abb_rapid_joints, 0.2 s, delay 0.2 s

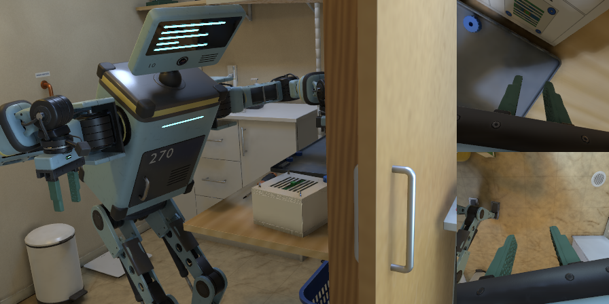R joints 127 104 -73 129 105 -109 5, 290 -473 172, 0 0 -100, 39 -92 0, 50. L joints 122 83 -85 114 -87 96 -122, 418 442 95, -1 -1 -100, 44 -90 0, 32. Torso joints 357. Base. Camera 1301 -970 542, -67 69 -26, 73 68 -7
T_ROB_R: MoveAbsJ [127.2,103.5,-72.6,129.2,104.5,-109.2,5.0], vmax, fine, tool0;
T_ROB_R: g_MoveTo 50.4;
T_ROB_L: MoveAbsJ [121.7,82.8,-85.0,114.5,-86.8,95.7,-122.1], vmax, fine, tool0;
T_ROB_L: g_MoveTo 32.3;
Set_torso [357.3];
Set_base [0.0,0.0,0.0];

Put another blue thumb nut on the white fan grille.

T_ROB_L: MoveAbsJ [116.8,89.3,-84.7,101.9,-89.5,91.9,-146.9], vmax, fine, tool0;
Set_base [0.0,0.1,0.0];
